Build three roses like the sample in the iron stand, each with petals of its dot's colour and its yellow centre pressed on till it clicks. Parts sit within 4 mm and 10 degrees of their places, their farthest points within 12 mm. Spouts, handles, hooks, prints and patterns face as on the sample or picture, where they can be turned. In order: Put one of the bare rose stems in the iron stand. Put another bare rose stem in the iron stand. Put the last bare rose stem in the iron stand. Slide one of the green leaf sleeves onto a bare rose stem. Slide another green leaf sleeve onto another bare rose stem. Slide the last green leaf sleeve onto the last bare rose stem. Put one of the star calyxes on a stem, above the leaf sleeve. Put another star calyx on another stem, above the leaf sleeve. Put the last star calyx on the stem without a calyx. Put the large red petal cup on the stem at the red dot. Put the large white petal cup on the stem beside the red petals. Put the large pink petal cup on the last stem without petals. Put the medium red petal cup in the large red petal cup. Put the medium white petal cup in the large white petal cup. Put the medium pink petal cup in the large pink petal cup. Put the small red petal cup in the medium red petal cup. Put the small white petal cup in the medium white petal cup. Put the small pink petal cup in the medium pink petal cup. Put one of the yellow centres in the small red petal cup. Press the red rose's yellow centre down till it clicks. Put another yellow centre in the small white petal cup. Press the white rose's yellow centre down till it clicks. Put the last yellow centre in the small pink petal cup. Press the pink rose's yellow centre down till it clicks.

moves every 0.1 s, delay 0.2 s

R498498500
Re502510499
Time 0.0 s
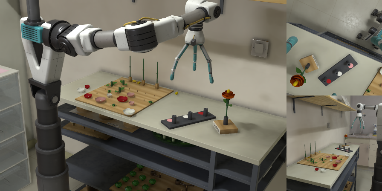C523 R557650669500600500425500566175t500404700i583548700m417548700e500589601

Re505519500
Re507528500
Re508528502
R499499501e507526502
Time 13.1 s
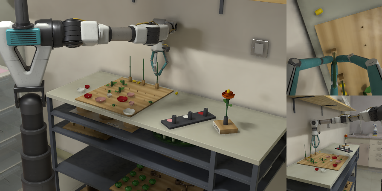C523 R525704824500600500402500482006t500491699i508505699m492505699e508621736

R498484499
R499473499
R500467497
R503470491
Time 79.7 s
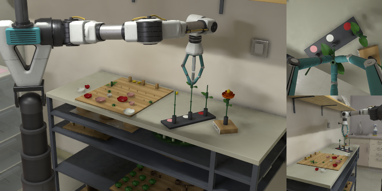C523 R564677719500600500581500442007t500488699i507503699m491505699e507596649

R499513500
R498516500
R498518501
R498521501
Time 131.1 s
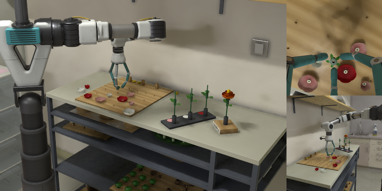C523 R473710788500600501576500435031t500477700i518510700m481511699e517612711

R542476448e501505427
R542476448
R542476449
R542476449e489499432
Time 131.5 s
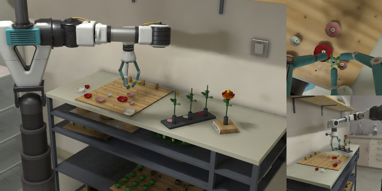C523 R487702771500600501576500435031t500477700i518510700m481511699e519612686

R542475449e486499436
R543475448e482501439
R543475448
R542476449
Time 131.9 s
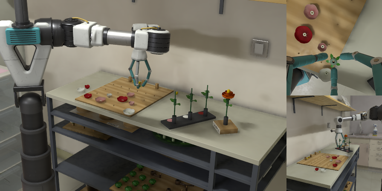C523 R504694752500600501576500435031t500477700i518510700m481511699e514612663

R542476449e478495453
R542476450e478496459
R541476451e479497464
R539478453e480495468
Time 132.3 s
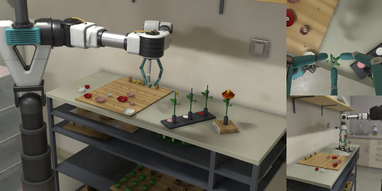C523 R517687737500600501576500435031t500477700i518510700m481511699e507611646

R535480458e484494477
R529483465e488495484
R521487475e493498491
R514490483
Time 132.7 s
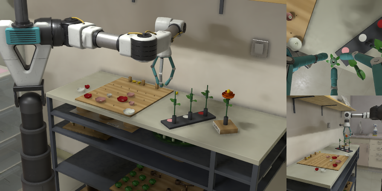C523 R531679720500600501576500435031t500477700i518510700m481511699e500609636

R507494491
hold
hold
hold
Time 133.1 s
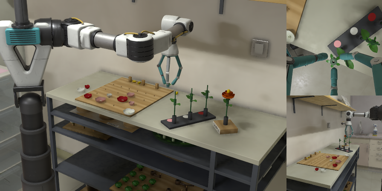C523 R535677716500600500576500435031t500477700i518510700m481511699e498608633

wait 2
R499499502
R498500503
R498500504
hold
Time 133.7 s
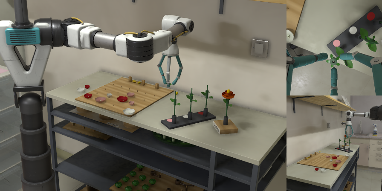C523 R535677716500600500576500435031t500477700i518510700m481511699e499608633

hold
hold
R503500496
R507502491
R513505485
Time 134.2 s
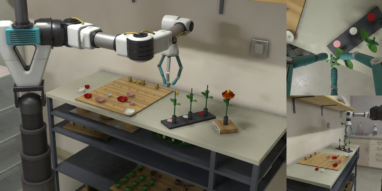C523 R535677716500600500576500435031t500477700i518510700m481511699e499608634

R516506481
R516506482
R513505485
R508504491
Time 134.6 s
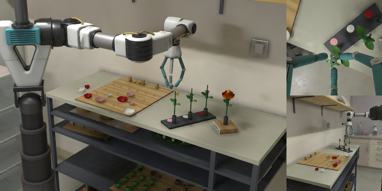C523 R540679711500600500576500435031t500477700i518510700m481511699e497608631

R503504496
R500505500
R499505501e504507505
R498506502
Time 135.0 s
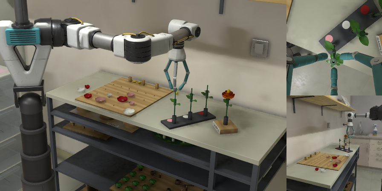C523 R543681708500600500576500434031t500477700i518510700m481511699e496609631

R498506501
R498509501
R498512501
R498515501
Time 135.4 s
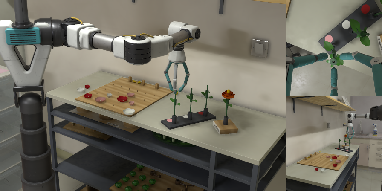C523 R543683708500600500576500435031t500477700i518510700m481511699e496611631

R499517501
R499516501
R498514500
R498508500
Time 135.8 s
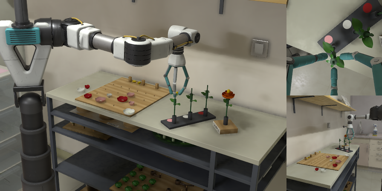C523 R543689708500600500576500435031t500477700i518510700m481511699e496612631

hold
hold
hold
Ri500499500
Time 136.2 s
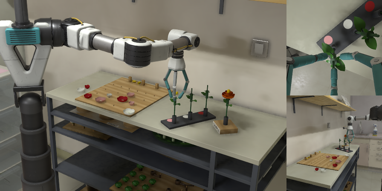C523 R543692708500600500576500435031t500477700i518510700m481511699e496613631

Rm501500500
Rt500499500i500501500m499500500
Rt500498500i501501500m498501500
Rt500497500i502501500m498501500
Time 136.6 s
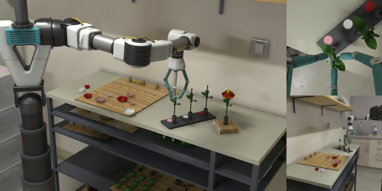C523 R543692708500600500576500435032t500477700i519510700m480511699e496613631

Rt500496500i505503500m497502500
Rt500498500
hold
hold
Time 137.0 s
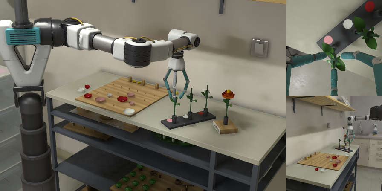C523 R543692708500600500576500435040t500473700i523513700m477513699e496613631

hold
hold
R499493501t500495500i504502500m495503500e503504504
R498487502t500489500i509505500m490506500
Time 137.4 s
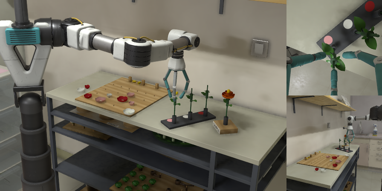C523 R543692708500600500576500435041t500473700i524514700m477513699e496613631

R494485506t500487500i511506500m489507500
R487487513
R476493524
R466498534e513501516
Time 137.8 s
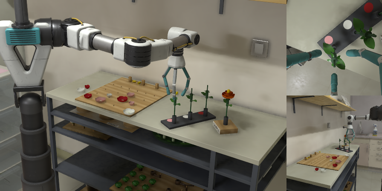C523 R542688709500600500576500435067t500459700i534520700m465520699e496612631

R457503542m499500500e516504520
R453505547e519505525
R452508549e521506530
R451510549e523506536
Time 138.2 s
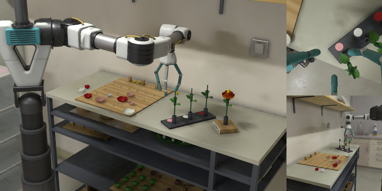C523 R529689721501600500576500435069t500458700i535520700m464520699e501612636

R451512549e524505541
R451514548e523507543
R452516548e523507546
R453519547e522504550
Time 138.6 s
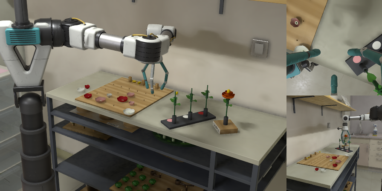C523 R513693737501600500576499434069t500458700i535520700m464520699e508614649

R453523546e521502554
R454525545e518504558
R455528545
R456529544
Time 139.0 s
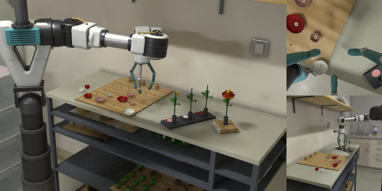C523 R498700753501600500576499434069t500458700i535520700m464520699e515615667

R458530541
R460529539e506497563
R465525534e502498557
R470521528e499500548
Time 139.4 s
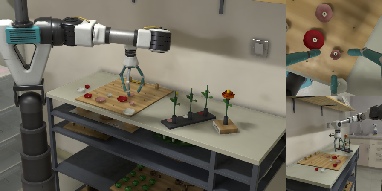C523 R484710767501600500576499435069t500458700i535520700m464520699e519614689

R478515520
R484510513
R491505507
hold
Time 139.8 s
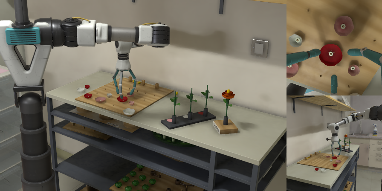C523 R476717776501600500576499434069t500458700i535520700m464520699e518614704

hold
hold
hold
R499499499
R499499498
